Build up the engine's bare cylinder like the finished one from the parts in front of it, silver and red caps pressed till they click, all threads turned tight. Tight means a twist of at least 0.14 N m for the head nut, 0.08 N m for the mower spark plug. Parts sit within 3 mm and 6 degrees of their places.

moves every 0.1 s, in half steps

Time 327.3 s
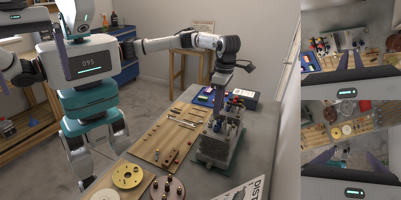C530 R427554363500600500417500445128e360511386 L562615414499600501446500416020e543558488

L511514451
L507524481
L504518495
L502506501
hold
hold
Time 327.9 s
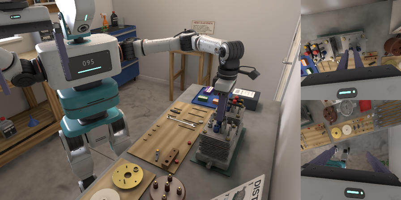C530 R427553363500600500417500445128e360511386 L563618409500600500446500416020e542559481

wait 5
L500502500
L497504501
L497506501
L500506500
L500508500e499496502
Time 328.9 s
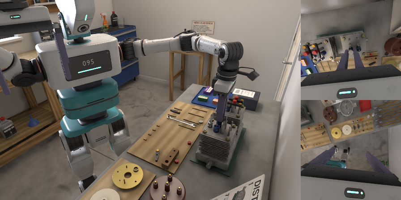C530 R427553363500600500417500445128e360511386 L563619410500600500446500416020e542560481

L500508500
L500508500
L500512500
L502516501
L500518500
